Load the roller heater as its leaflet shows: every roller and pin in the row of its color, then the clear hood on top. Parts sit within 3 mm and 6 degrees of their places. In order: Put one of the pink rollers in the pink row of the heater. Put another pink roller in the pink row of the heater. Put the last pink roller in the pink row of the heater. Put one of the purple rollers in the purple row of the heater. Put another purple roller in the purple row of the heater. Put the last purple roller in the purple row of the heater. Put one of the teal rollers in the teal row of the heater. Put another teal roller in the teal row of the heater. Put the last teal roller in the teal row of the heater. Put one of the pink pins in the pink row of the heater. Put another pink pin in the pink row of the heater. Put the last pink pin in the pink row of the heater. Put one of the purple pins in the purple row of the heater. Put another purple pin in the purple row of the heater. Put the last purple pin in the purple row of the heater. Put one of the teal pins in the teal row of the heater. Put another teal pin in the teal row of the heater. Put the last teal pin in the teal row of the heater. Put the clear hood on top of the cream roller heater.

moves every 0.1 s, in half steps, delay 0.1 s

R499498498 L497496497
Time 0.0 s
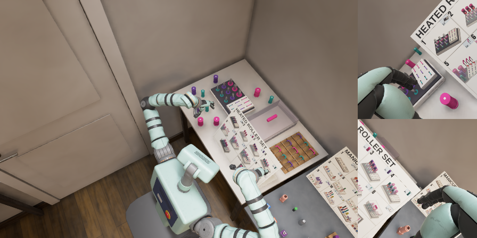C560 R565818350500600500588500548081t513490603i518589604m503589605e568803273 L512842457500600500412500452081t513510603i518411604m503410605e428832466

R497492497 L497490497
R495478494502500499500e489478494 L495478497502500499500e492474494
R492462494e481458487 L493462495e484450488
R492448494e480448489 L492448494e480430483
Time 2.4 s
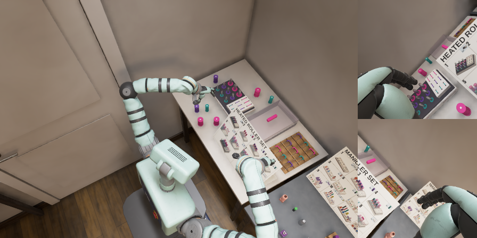C560 R565786350500600500588500548081t513490603i518589604m503589605e555764268 L512810457500600500412500452081t513510603i518411604m503410605e417768445

B503498516
B505498523
B506498530
B507497537
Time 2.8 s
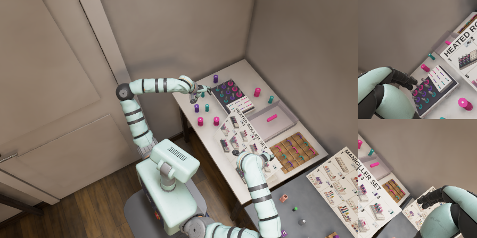C560 R566786358500600500584500554081t513490603i518589604m503589605e562764275 L506810461500600500416500446081t513510603i518411604m503410605e412768442

B509496544
B511495550
B511495556
B512495561
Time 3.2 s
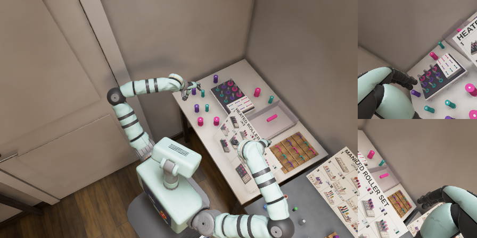C560 R565786375500600500575500566081t513490603i518589604m503589605e574764292 L490810468500600500425500434081t513510603i518411604m503410605e400768435

B514495566
B515494571
B515494574
B516494577
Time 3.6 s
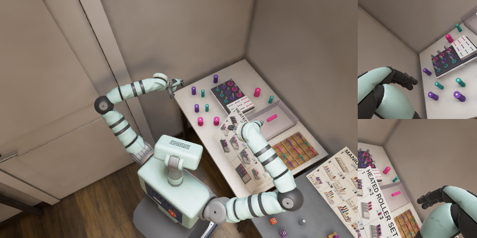C560 R561786398500600500559500580081t513490603i518589604m503589605e586764319 L467810473500600500440500420081t513510603i518411604m503410605e386768422

B517493580
B517493581
B517494582
B517494583
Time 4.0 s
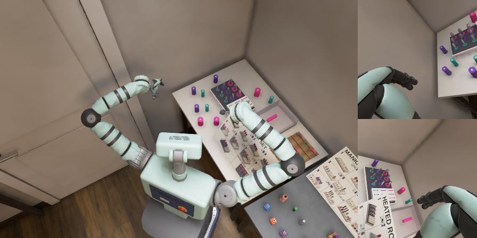C560 R549786424500600500538500593081t513490603i518589604m503589605e593764354 L440810473500600500462500407081t513510603i518411604m503410605e374768404

B517493582
B517493581
B516494579
B516494578
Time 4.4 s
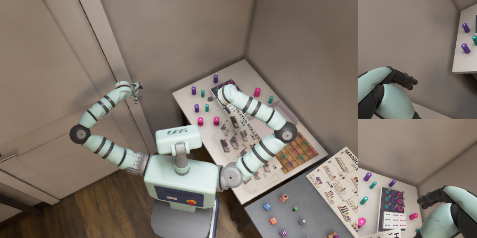C560 R531786445500600500514500599081t513490603i518589604m503589605e591764388 L413810467500600500486500401081t513510603i518411604m503410605e366768383

B515494575
B514494571
B514494566
B513494561
